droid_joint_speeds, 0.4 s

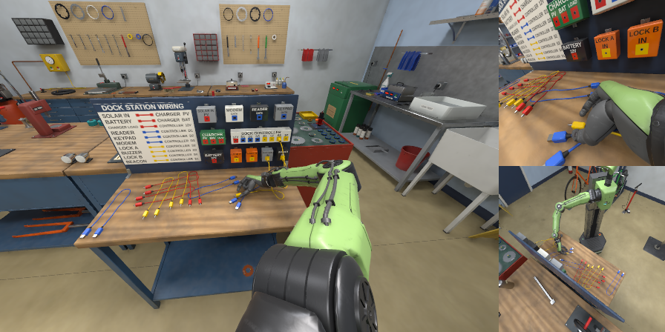R joints -35 80 69 27 138, 431 -567 25, 44 61 -66, 79 -61 -3, 16, tips 15 25 124, 15 69 125, 6 44 74, -10 40 66. Torso joints 714. Base. Head -60 36. Camera 94 -76 606, 41 -70 -58, -86 -50 0

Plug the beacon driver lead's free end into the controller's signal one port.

[0.03, -0.06, 0.06, -0.14, -0.06, 0.84, 0.000, 0.000, 0.000, 0.000, 0.000, 0.000, 0.000, 0.000, 0.000, 0.000, 0.000, 0.000, -0.005, 0.000, 0.000, 0.000, 0.00, 0.00]
